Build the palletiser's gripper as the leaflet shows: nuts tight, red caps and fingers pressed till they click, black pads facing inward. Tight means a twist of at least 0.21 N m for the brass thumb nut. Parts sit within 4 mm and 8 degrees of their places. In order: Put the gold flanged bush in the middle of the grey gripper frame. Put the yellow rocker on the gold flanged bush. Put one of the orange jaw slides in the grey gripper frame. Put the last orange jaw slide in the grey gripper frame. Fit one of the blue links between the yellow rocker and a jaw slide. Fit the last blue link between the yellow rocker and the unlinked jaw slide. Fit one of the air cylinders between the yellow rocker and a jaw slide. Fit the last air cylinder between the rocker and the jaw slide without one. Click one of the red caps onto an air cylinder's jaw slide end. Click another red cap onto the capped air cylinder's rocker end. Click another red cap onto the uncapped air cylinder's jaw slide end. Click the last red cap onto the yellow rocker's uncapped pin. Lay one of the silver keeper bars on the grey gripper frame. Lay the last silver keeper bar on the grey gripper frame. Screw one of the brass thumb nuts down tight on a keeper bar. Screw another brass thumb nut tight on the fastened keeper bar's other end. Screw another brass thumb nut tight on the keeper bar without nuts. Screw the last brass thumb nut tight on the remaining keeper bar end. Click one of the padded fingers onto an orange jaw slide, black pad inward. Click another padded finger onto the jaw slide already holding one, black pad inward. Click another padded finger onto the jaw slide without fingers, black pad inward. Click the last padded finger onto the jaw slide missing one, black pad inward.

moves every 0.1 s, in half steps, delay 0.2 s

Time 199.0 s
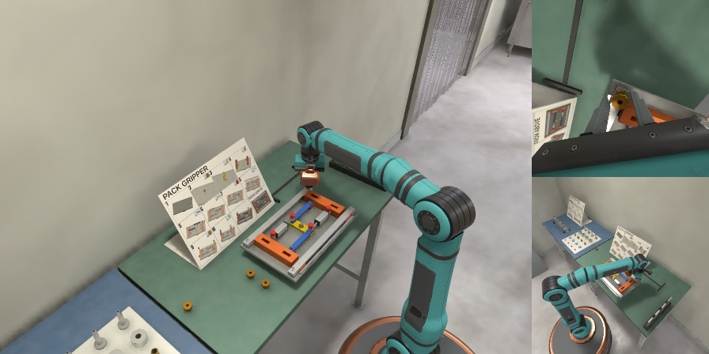C539 R537756556500600500599500512037

R500498498500606498500
R500498498500634500500
R500498498500642500493
R501498498500644500500
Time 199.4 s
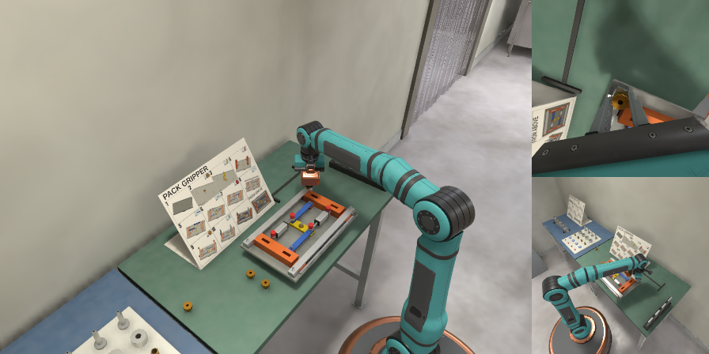C539 R537756556500600500597500476027

R501498497500644500500
R500498497500642500500
R500498497500642500500
R501498498500642500500
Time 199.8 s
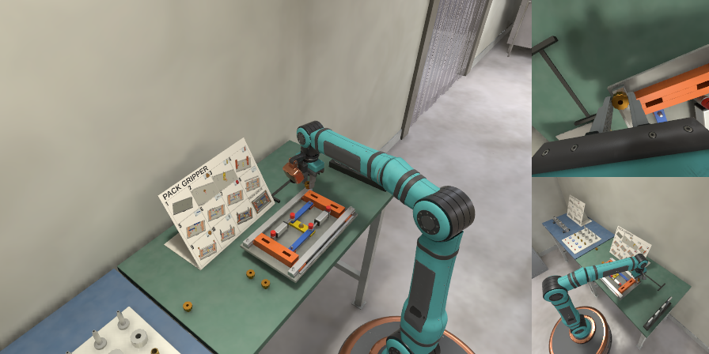C539 R537756556500600500547500412027

R501498498500642500500
R500498498500642500500
R500498498500642500500
R499498498500644500500
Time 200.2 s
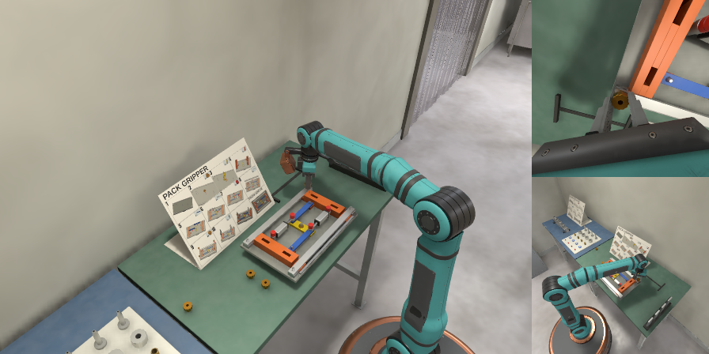C539 R537756555500600500467500406027

R501496497500644500500
R500496497500642500500
R501496498500642500500
R501496498500642500500
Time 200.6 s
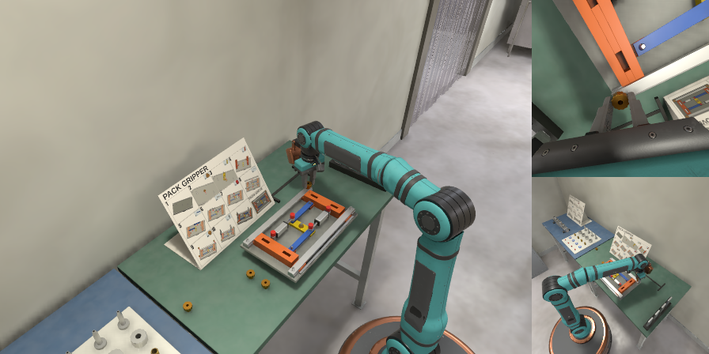C539 R537756555500600500408500461027

R500496498500642500500
R500496498500642500500
R502496498500642500500
R501496497500644500500
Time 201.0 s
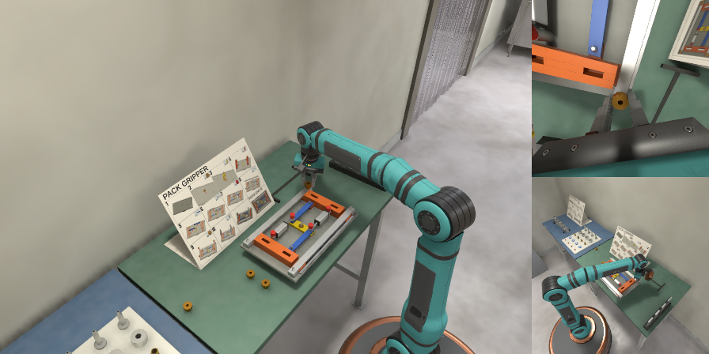C539 R537756555500600500409500541027

R502496499500644500500
R501496499500644500500
R501496498500644500500
R501496498498636499500
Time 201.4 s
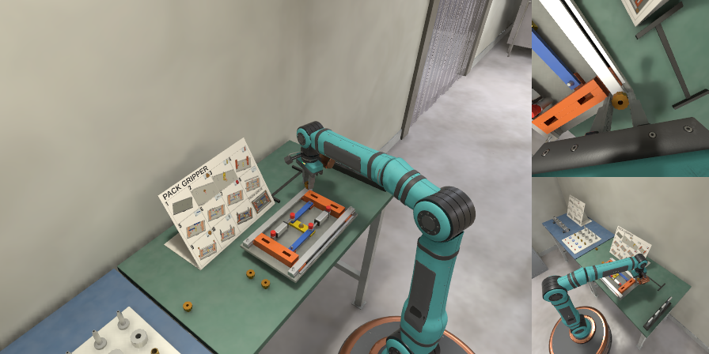C539 R537756556500600500469500595027

R500496498498600500500
R500496498500556500490
R501498498500522500490
hold
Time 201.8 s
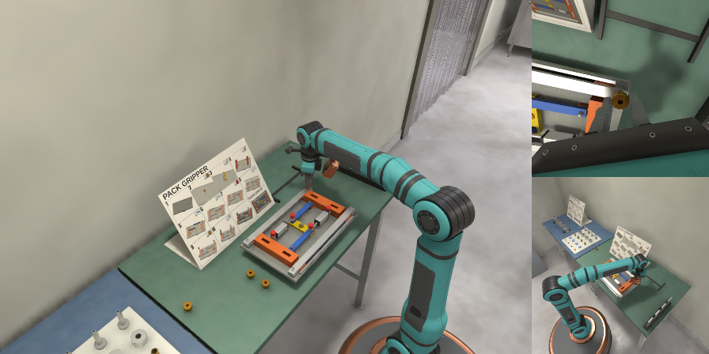C539 R537756555500600500529500596029

R501498497
hold
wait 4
R501498497500528500500
R501498497500554500500
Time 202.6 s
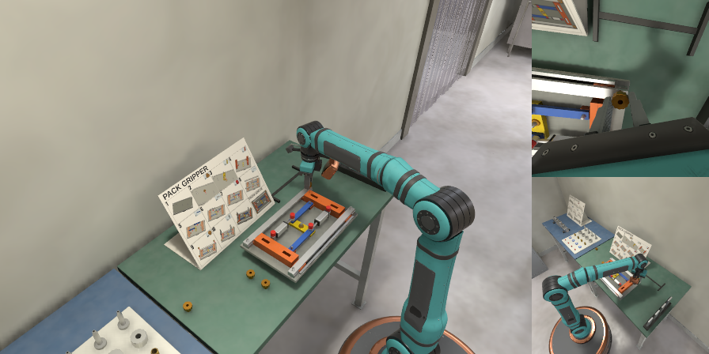C539 R537756555500600500532500595029

R501498497500552500500
R499498498500532500500
R499498498500510500504
hold
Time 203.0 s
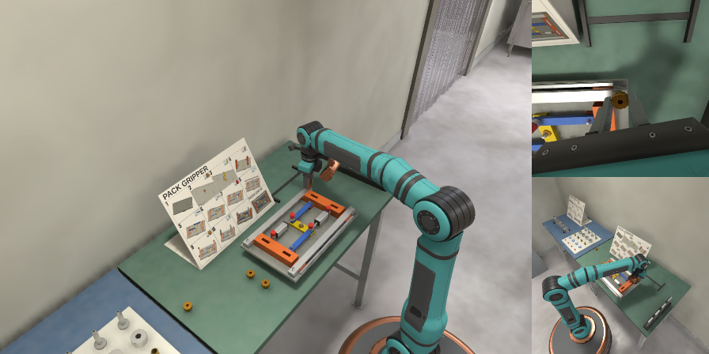C539 R537756555500600500553500585028

hold
hold
hold
R501498497501504502513
hold
